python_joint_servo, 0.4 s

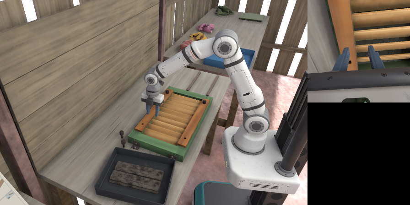R joints 10 25 105 0 50 99, 562 -88 909, -1 0 -100, -95 32 1, 40. Torso joints 426. Base. Camera 447 955 1733, 9 -81 -58, -99 -12 2
arm.servo_j([0.172, 0.439, 1.832, -0.008, 0.880, 1.734])
arm.gripper.move(0.040)
torso.move(0.426)
base.move(0.000, 0.000, 0.000)

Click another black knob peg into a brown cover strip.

arm.servo_j([0.055, 0.601, 1.560, -0.002, 0.987, 1.846])
